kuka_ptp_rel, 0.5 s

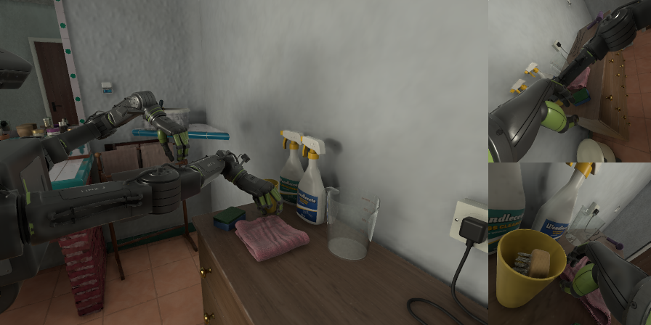R joints 85 -11 -88 32 29 -95 104, 685 -76 41, 25 -23 -94, 45 -83 33, 36, tips 15 22 124, 23 72 125, 6 73 125, -10 40 66, -21 39 59. L joints 103 55 -76 114 102 -62 7, 442 111 209, 10 -15 -98, -54 82 -18, 24, tips 15 -27 124, 24 -66 125, 6 -66 125, -10 -40 66, -22 -39 60. Torso joints 334. Camera 282 -696 427, 43 86 -29, 89 -45 -2

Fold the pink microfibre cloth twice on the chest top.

R: PTP_REL {A1 2.57, A2 13.76, A3 4.61, A4 19.52, A5 10.38, A6 1.89, A7 -11.27}
R: GRIP(37.3)
R: SET_index({index_x 0.0, index_y 0.9, index_z 0.0})
R: SET_middle({middle_x 0.0, middle_y 0.9, middle_z 0.0})
L: PTP_REL {A1 -0.09, A2 0.15, A3 0.01, A4 0.06, A5 0.02, A6 0.07, A7 -0.10}
L: GRIP(24.2)
